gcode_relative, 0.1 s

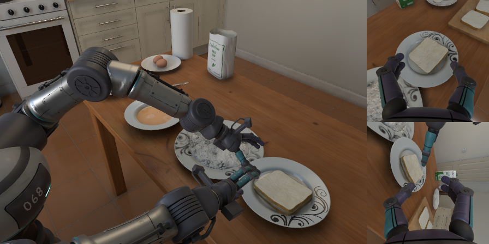R 520 63 163, 62 70 -36, 36 15 92, 40, tips 0 -26 96, 8 25 97, -8 25 97. L 556 165 137, 82 -6 -57, -14 -99 -10, 70, tips 0 41 96, 8 -40 97, -8 -40 97. Camera 451 -275 559, -11 79 -60, 99 13 -2

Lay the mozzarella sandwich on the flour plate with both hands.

T1 G91 G1 X0.1 Y-0.2 Z-9.8 A0.0 B0.0 C0.0 S39.9
T2 G91 G1 X0.1 Y0.0 Z-9.2 A0.0 B0.0 C0.0 S70.0
